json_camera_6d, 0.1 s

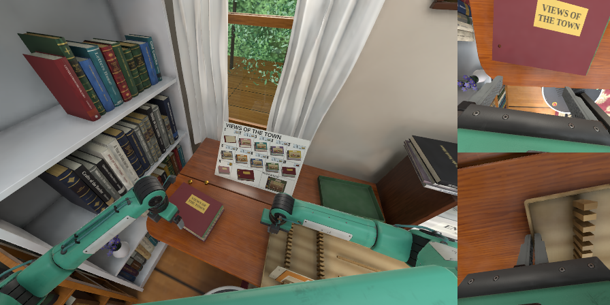R 183 333 740, -2 70 71, 94 25 -22, 5. L -230 252 660, 1 66 75, 88 35 -33, 110. Base. Head -6 45. Camera 775, 2 -70 -71
{"right": {"position": [0.183, 0.333, 0.740], "rotation": [0.332, -0.665, 0.669, 0.943, 0.248, -0.222], "gripper": 0.005}, "left": {"position": [-0.230, 0.252, 0.660], "rotation": [0.481, -0.661, 0.576, 0.877, 0.354, -0.326], "gripper": 0.110}, "base": [0.000, 0.000, 0.000], "head": [-0.104, 0.787]}

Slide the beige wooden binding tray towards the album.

{"right": {"position": [0.156, 0.316, 0.755], "rotation": [0.348, -0.659, 0.667, 0.937, 0.268, -0.224], "gripper": 0.000}, "left": {"position": [-0.230, 0.252, 0.660], "rotation": [0.481, -0.661, 0.577, 0.877, 0.354, -0.326], "gripper": 0.110}, "base": [0.000, 0.000, 0.000], "head": [-0.105, 0.790]}
